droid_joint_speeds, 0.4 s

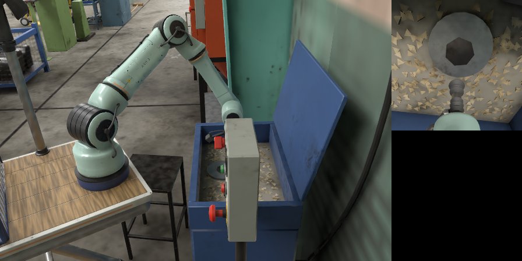R joints -23 56 -25 104 44 31 -24, 760 -80 863, 0 0 -100, 14 99 0, 40. Camera 122 -1017 1637, 40 77 -49, 87 -48 -5

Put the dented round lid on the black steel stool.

[0.02, 0.04, 0.03, -0.02, 0.01, -0.02, -0.01, 0.00]
